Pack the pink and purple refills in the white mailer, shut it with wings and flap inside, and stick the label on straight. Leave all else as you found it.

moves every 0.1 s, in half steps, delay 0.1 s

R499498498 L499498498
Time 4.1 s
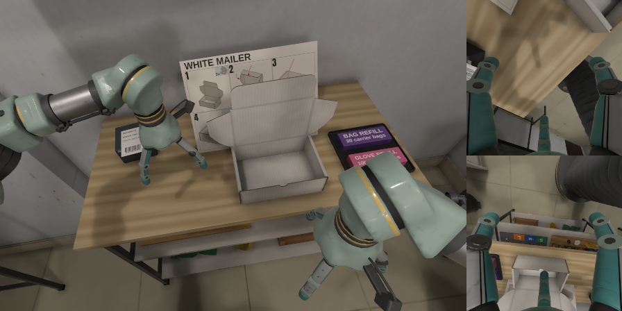C554 R538621284500600500403500525142t500418647i571541647m429541647e593582245 L455625347500600500597500475142t500582647i571459647m429459647e392571315

R499496498 L499496498
Re497502504 Le506504499
Re495506504 Le506508499
R496496497e495510504 Le507514497
Re494512505 Le509516496
Re493514503 Le511518495
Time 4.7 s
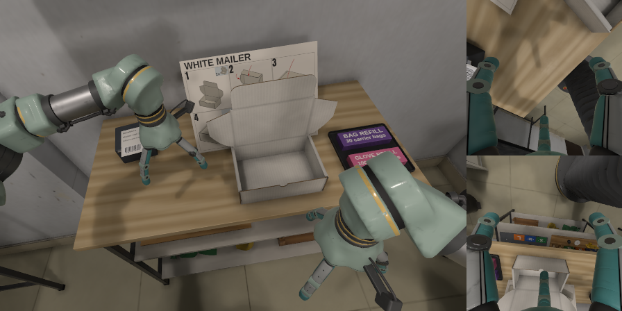C554 R538621284500600500403500525142t500418647i571541647m429541647e593583245 L455625347500600500597500475142t500582647i571459647m429459647e393572315

Re493516503 Le511518495
Re493516503 Le510518493
R499498498e493514503 L498496496e511516495
Re495512503 L498498496e509514496
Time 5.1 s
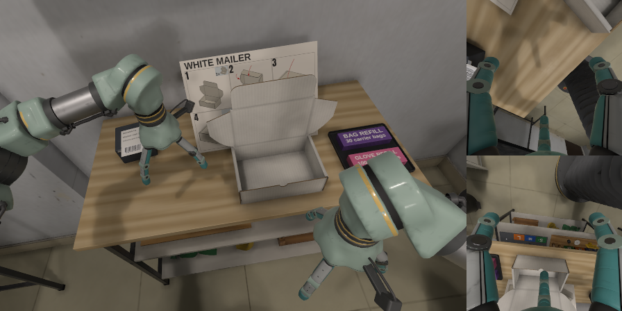C554 R538621284500600500403500525142t500418647i571541647m429541647e592586246 L455625347500600500597500475142t500582647i571459647m429459647e393575314

Re496508502 Le507510497
hold
hold
hold
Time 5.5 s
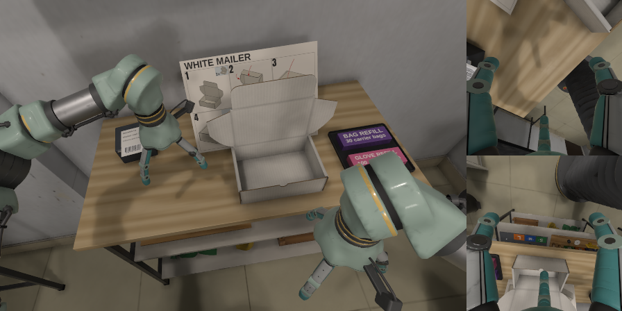C554 R539621284500600500403500525142t500418647i571541647m429541647e591587245 L455625347500600500597500475142t500582647i571459647m429459647e394576313

hold
R510506506500482500500t500502500i499499500m501499500 L488496493500482500500t500498500i498501500m502501500
R521512517500462500500t500510500i492495500m508495500 L477492484500462500500t500490500i491505500m509505500
R537520527500438500500t500512500i490494500m510494500 L464486475500438500500t500488500i490506500m510506500
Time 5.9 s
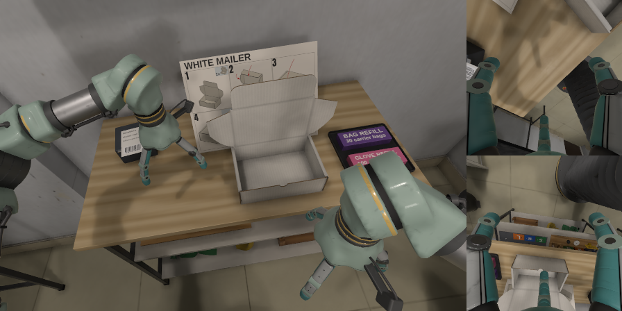C554 R540622285500600500402500518141t500422647i568539647m432539647e592587245 L454625346500600500598500482140t500578647i568461647m432461647e392576313

R546524536502422499500t500510500i491495500m509495500 L456480468502422499500t500490500i490506500m510506500
R552526540502414499500t500507499i491495499m509495499 L450478464500412500500t500493500i491505500m509505500
R556528542502408499500t500506500i491495500m509495500 L449478462500408500500t500494500i490505500m510506500
R556528542502408499500t500505500i497498500m503498500 L450478464500408500500t500495500i490506500m510506500
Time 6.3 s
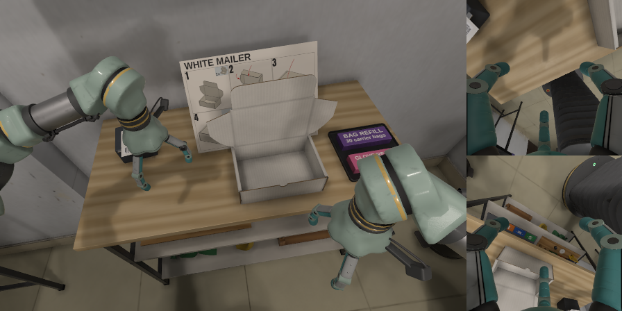C554 R548626291500600500404500473113t500434647i555532647m445532647e593586242 L447622341500600500596500528112t500566647i555468647m445468647e384576311

R556530542502406499500t500504500 L450480464500408500500t500494500i491506500m510505500
R556528542502406499500t500502501i490495500m510495500 L450478464500408500500t500493500i490506500m510506500
R556528542502406499500t500499500i498499500m502499500 L449478462500408500500t500492500i490506500m510506500e458510487
R555526540500410500500t500501500i499499500m501499500 L450478464500410500500t500492500i491505500m508505500e458514487
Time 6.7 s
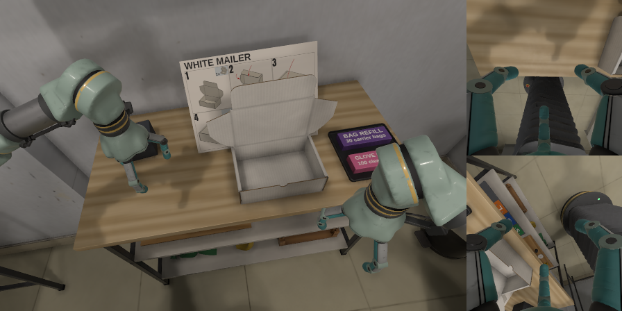C554 R557631299500600500431500428102t500437647i549529647m451529647e594586240 L439619336500600501570499572088t500558647i543475647m457475647e376577308

R552526540500414500500t500513499i488493499m512493499 L452480465498414501500t500491500i496502500m504502500
R544522532502428499500t500503500i501501500m499501500 L459482471498426501500t500491500i497502500m503502500
R534516526502442499500 L469486477498442501500t500491500
R520508515502464499500t500495500 L480490485500464500500t500498499i494504499m506504499
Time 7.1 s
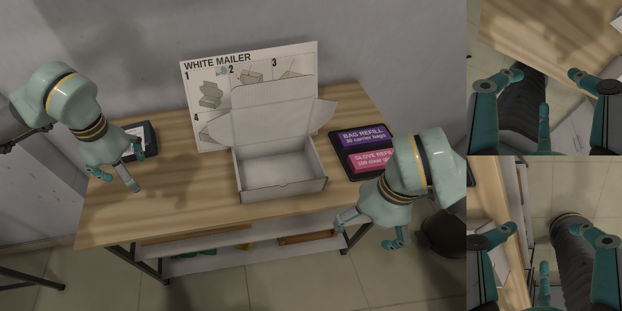C554 R565635305499600500467500405098t500442647i549528647m451528647e594586241 L432616331500600500532500595073t500546647i538478647m462478647e370578306

Lt500491498i485508496m514508496
Lt500498500i501499500m499499500
Li505497501m495497501
hold
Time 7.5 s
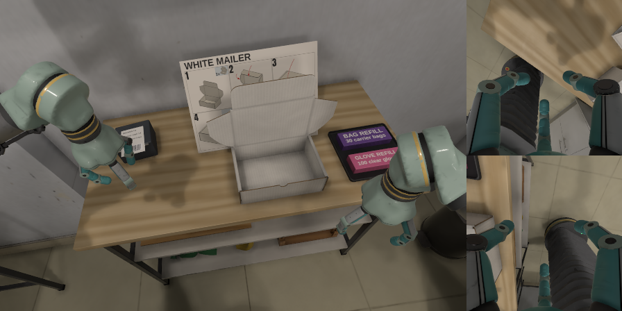C554 R566636306500600500475500403103t500440647i551530647m449530647e594586241 L431616330500600500525500597065t500542646i534480646m466480646e369579305

hold
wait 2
R497496495 L498496496
hold
hold
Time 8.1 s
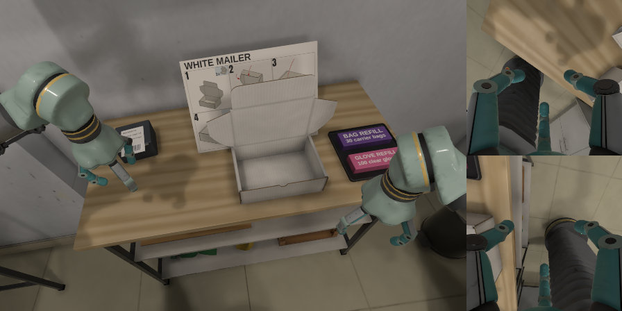C554 R566636305500600500475500403103t500440647i551530647m449530647e594586241 L431615330500600500525500597070t500543647i537479647m463479647e369578305

L498498496
L498498496
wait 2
B501498502
B503491506
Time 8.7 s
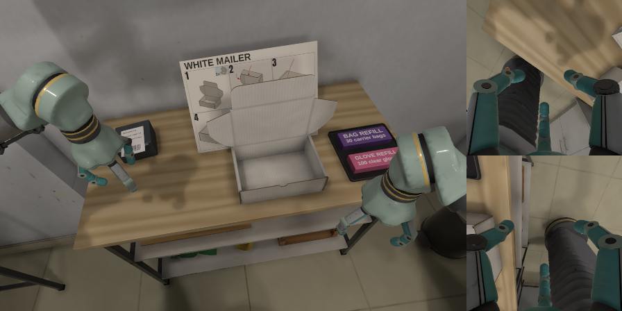C554 R566636306500600500475500403103t500440647i551530647m449530647e594586241 L431615330500600500525500597070t500543647i537479647m463479647e369578305

B507480514
B512469521
B517459529
B520450534
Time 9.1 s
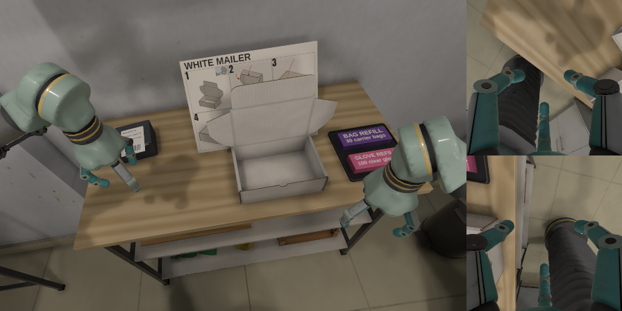C554 R572635312500600500480500402103t500440647i551530647m449530647e603586249 L435615329500600500520500598070t500543647i537479647m463479647e375578302

B523443540
B525438543
B527434546
B528432547
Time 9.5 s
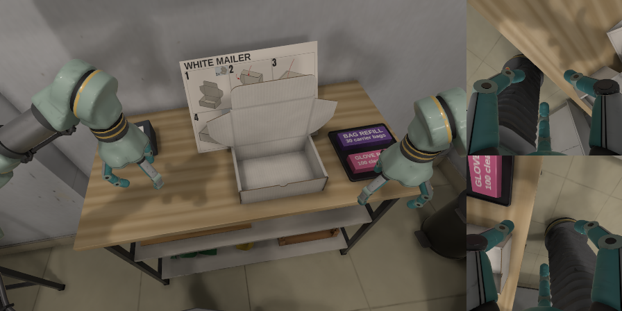C554 R584636329500600500492500400103t500440647i551530647m449530647e622586270 L447615330500600500508500600070t500543647i537479647m463479647e390578295

B528433547
B527435546
R498496498 B525439543
B522444539
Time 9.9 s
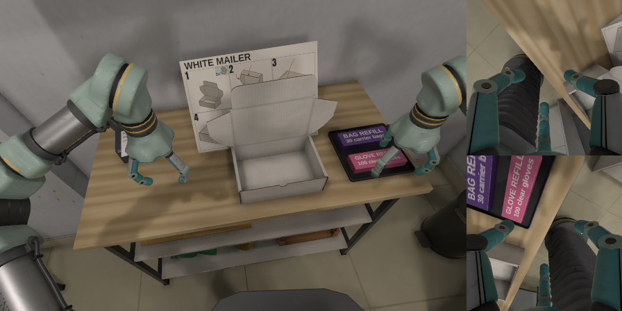C554 R596636349499600500504500400103t500440647i551530647m449530647e641586295 L459615332499600500495500600070t500543647i537479647m463479647e406578290

B519452534
B515460528
B511471520
B507481513
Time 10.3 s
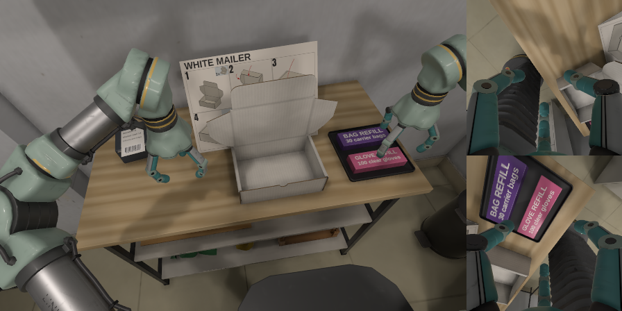C554 R601636361499600500513500401103t500440647i551530647m449530647e650586311 L467615334499600500487500599070t500543647i537479647m463479647e417579287

hold
hold
hold
hold
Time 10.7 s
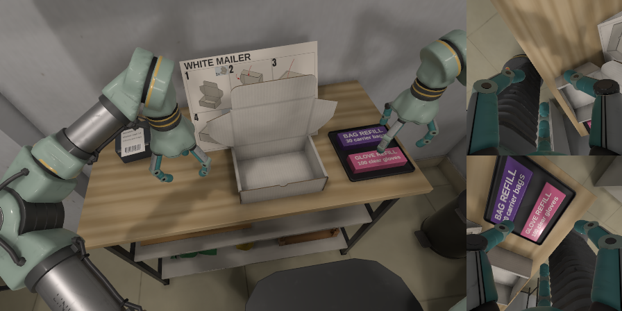C554 R601635363500600500514500401103t500440647i551530647m449530647e651586314 L466615334500600500486500599070t500543647i537479647m463479647e418578287

hold
R504502500
R502518500
R502538500 L502498498
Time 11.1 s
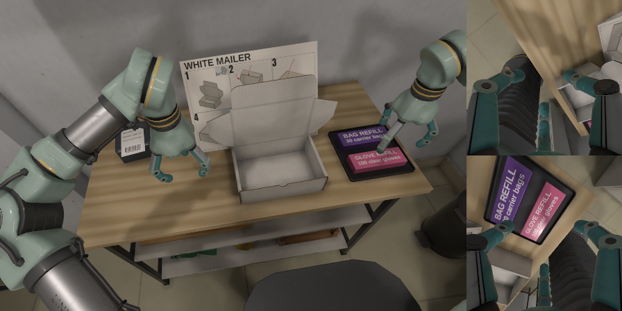C554 R602636363499600500513500401103t500440647i551530647m449530647e651586313 L467615334500600500486500599070t500543647i537479647m463479647e419578288

R504562500 L504498498
R508574502 L506498500
R508570502 L508500502
R508556502
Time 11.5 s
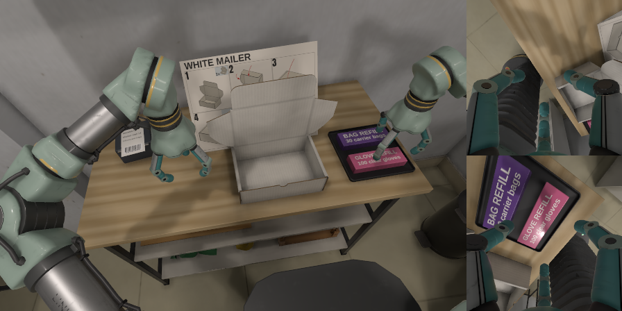C554 R602647363500600500514500401103t500440647i551530647m449530647e653592314 L468615334500600500486500599070t500543647i537479647m463479647e419578288

R504534500 L504498500
hold
hold
hold
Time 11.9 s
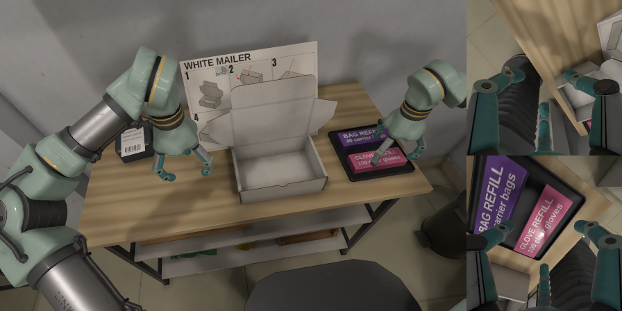C554 R603652364500600500513500401103t500440647i551530647m449530647e653595314 L468615335500600500486500599070t500543647i537479647m463479647e419578289

hold
R498516496t500511500i494496500m506496500
R498536496t500514500i491495500m509495500
R498554494i491494500m509494500
R500558496i490494500m510494500
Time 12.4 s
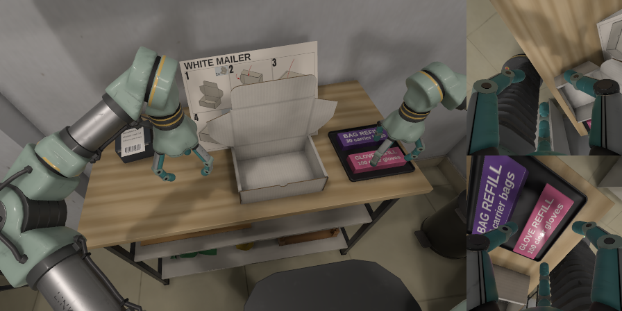C554 R603655363500600500514500401087t500451647i545526647m455526647e653597314 L468615335500600500486500599070t500543647i537479647m463479647e420578289

R500554496t500502500i490494500m510494500
R500546498t500509500i490495500m510495500
R498530498t500505499i496498499m504498499
Rt500508499i495496498m505496498
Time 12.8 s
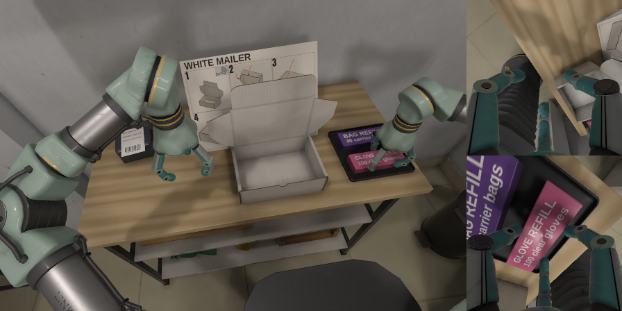C554 R603664363500600500513500401070t500454647i535522647m465522647e654602314 L468615335500600500486500599070t500543647i537479647m463479647e420578289

Rt500509498i496494498m504494498
Rt500510498i495494498m505494498
Rt500511498i495493498m505493498
Rt500512498i494492498m506492498
hold
Rt500514498i493491498m507491498
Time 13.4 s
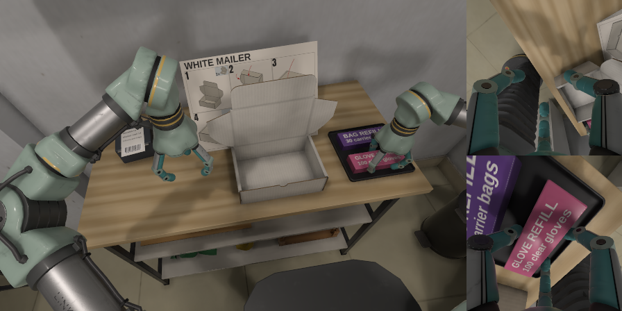C554 R603665363500600500513500401064t500455646i531521646m469521646e654602314 L468615334500600500486500599070t500543647i537479647m463479647e420578289

Ri492490498m508490498
Rt500516497i491489497m509489497
Rt500517497i490489497m509488497
Rt500518496i490488496m510488496
R500484498
R500454498
R490420497i492487497m508487497
R472392494
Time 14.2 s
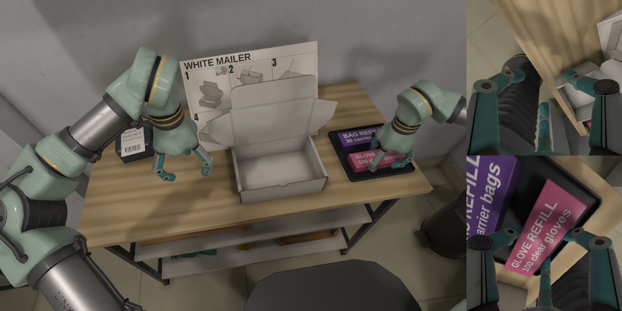C554 R603660363499600500513500401063t500454646i530520645m470520645e653599314 L468616335500600500486500599070t500543647i537479647m463479647e420578289

R443386489 L500498496
R415392487
R389414484i494487497m506486497
R369444485
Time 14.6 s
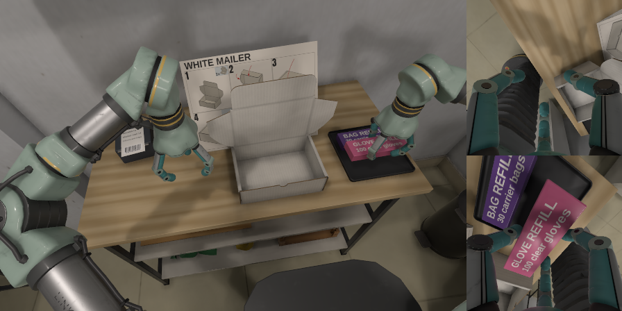C554 R591643362500600500514500401063t500454646i530520645m470520645e647590318 L468615334500600500486500599070t500543647i537479647m463479647e420578289

R359468486i488491496m512491496
R353486486
R353494484
R351496484i494489497m507489497
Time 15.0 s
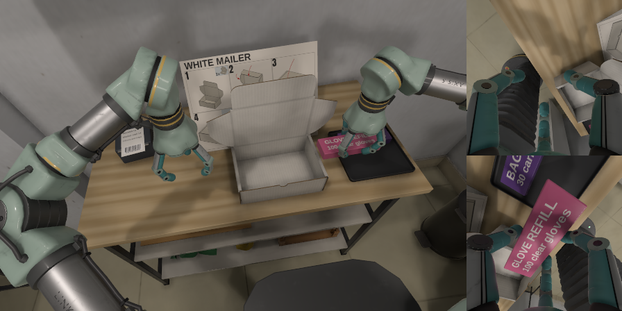C554 R568640360500600500513500401058t500455646i525521645m474521645e630588327 L468616335500600500486500599070t500543647i537479647m463479647e420578289

R353498484
R353496486
R355500486t500518497i496488497m505488497
R359504488
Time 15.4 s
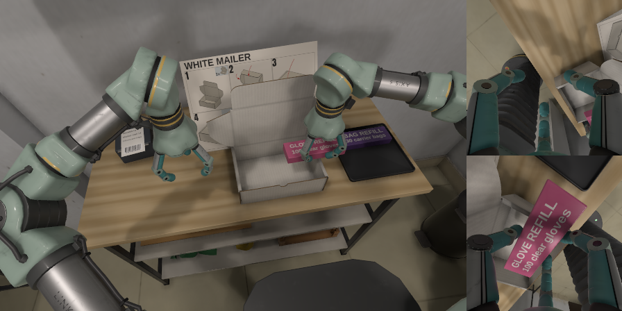C554 R544640358500600500513500401058t500454646i525520645m475521645e610587334 L468616335500600500486500599070t500543647i537479647m463479647e420578289

R375512491
R402520495i496488497m504488497
R434520500
R466514500m503487497
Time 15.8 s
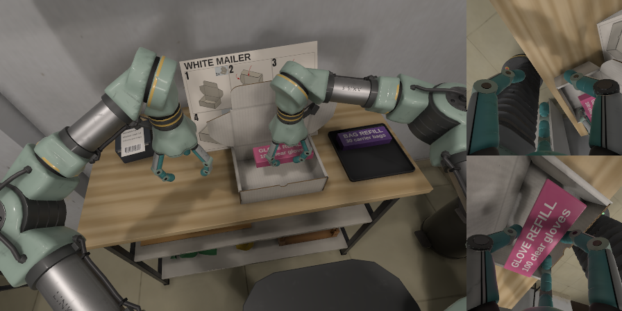C554 R525643358500600499513499401058t500454647i526520644m474520644e592589336 L468616335500600500486500599070t500543647i537479647m463479647e420578289

Ri497488498
Ri493491497m507491497
hold
hold
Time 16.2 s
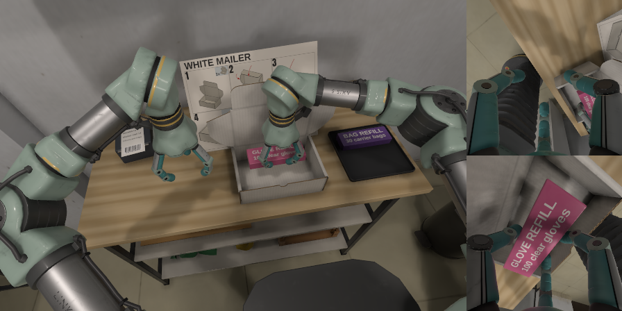C554 R524644358500600500513500401058t500454647i525520644m475520644e591590336 L468616335500600500486500599070t500543647i537479647m463479647e420578289

hold
hold
R504498498
R506498498
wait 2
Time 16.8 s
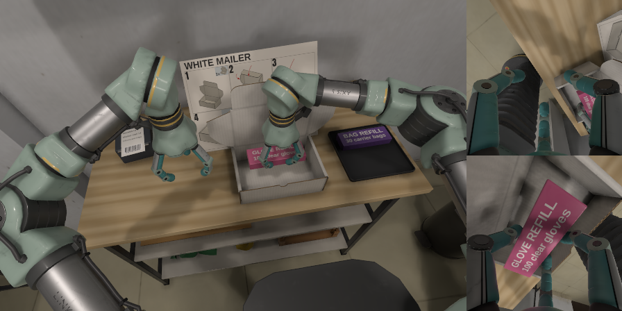C554 R524644358500600500513500401058t500454647i525520644m475520644e591590336 L468616335500600500486500599070t500543647i537479647m463479647e420578289

hold
R502516500
R502540500
R504566500
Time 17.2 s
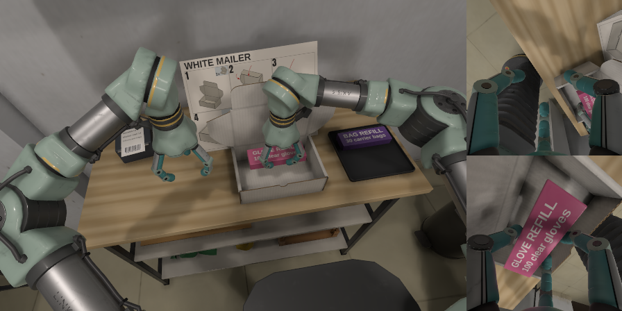C554 R524646358500600500513500401058t500454647i525520644m475520644e591591336 L468616334500600500486500599070t500543647i537479647m463479647e420578289

R502578500
R502580500
R502574500
R502558498e496548502
